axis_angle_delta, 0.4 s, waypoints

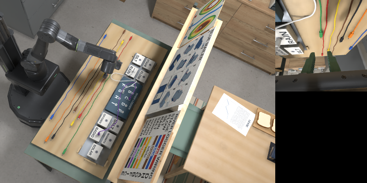R 573 218 128, -3 68 -73, -100 -5 0, 30. Base. Camera 859 -644 1667, -4 43 -90, 90 41 16

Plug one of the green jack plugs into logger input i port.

position: -1.2 -0.5 -4.5; rotation: 0.77 -0.05 -0.64 15.3
base: 0.0 0.0 0.0
